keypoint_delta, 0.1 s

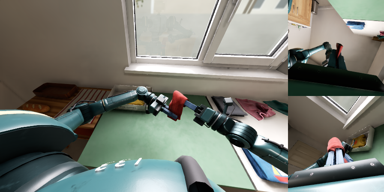R 169 299 300, -67 0 74, 54 70 48, 4. L 152 380 282, 79 17 -59, 60 0 80, 5. Base. Head 22 42. Camera 626, 0 67 74, 100 0 0

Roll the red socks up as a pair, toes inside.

R500500500503504502497498498 L500500500503500504497500497 B500500500 E499500
